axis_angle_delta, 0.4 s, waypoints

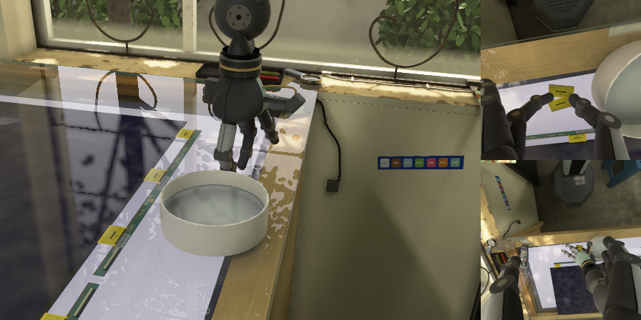R 369 -181 353, 0 1 -100, 0 100 1, 126, tips 0 -75 145, 23 74 147, 0 74 147, -23 74 147. L 523 -76 28, 0 0 -100, 23 97 0, 23, tips 0 22 145, 23 -100 131, 0 -19 146, -23 -100 131. Camera 388 626 400, 16 -88 -45, -98 -20 4

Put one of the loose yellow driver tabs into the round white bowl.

right position: -0.1 0.0 0.0; rotation: -0.43 -0.82 0.39 0.1
left position: 0.0 0.0 -1.2; rotation: -0.48 -0.65 -0.59 0.2; gripper: 2.3; thumb: 0.0 0.0 0.0; index: 0.0 -0.4 -0.4; middle: 0.0 0.0 0.0; ring: 0.0 -0.4 -0.4
